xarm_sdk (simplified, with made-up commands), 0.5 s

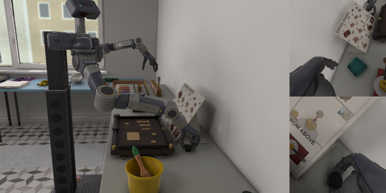R 610 -398 28, 0 1 -100, 98 20 1, 36, tips 15 21 124, 24 72 125, 6 72 125, -10 40 64, -21 39 57. L 490 340 309, 0 0 -100, -76 65 0, 96, tips 15 12 123, 24 -106 124, 6 -107 125, -10 -41 66, -22 -39 60. Base. Camera 279 -1375 555, 10 96 -26, 99 -10 2
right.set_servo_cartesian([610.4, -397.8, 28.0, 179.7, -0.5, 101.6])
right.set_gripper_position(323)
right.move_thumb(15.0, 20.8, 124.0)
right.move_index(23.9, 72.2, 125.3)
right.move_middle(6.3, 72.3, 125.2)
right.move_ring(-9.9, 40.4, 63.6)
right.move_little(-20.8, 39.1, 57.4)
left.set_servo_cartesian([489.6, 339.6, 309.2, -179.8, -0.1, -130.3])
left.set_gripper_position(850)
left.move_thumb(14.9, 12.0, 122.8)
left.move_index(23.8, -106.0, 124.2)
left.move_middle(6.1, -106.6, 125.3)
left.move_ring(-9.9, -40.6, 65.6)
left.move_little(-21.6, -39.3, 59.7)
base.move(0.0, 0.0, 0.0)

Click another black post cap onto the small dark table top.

right.set_servo_cartesian([597.8, -403.4, 58.8, 179.8, -0.5, 93.8])
right.set_gripper_position(190)
right.move_thumb(17.9, 48.4, 116.3)
right.move_index(21.7, 57.2, 121.3)
right.move_middle(6.2, 56.3, 120.2)
right.move_ring(-9.8, 40.3, 58.8)
right.move_little(-20.6, 39.3, 53.4)
left.set_servo_cartesian([489.4, 339.5, 309.3, -179.8, -0.1, -130.3])
left.move_thumb(14.9, 11.9, 122.8)
left.move_index(23.7, -106.2, 124.5)
left.move_ring(-10.0, -40.6, 65.2)
left.move_little(-21.0, -39.3, 59.2)
base.move(0.0, 0.1, 0.0)
